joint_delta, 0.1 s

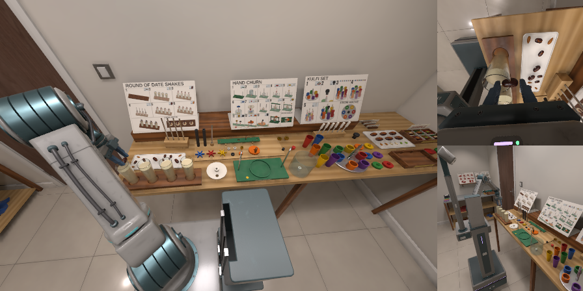R joints 50 35 0 94 -17 66 -41, 334 -417 165, -35 0 -94, 0 -100 0, 41. Torso joints 524. Base. Head -95 47. Camera -83 70 736, -6 -69 -73, -100 8 0

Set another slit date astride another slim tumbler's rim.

R507487503492506517482500 B500500500 E501500
